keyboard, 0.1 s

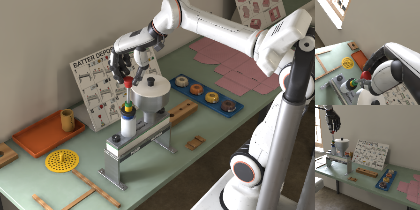R -64 865 1299, -2 100 3, -96 -3 29, 25, tips 22 45 176, 30 90 178, 5 92 178, -18 86 173, -39 88 155. Base. Camera 1276, 2 60 80, 100 -3 0

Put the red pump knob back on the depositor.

> f15 x15
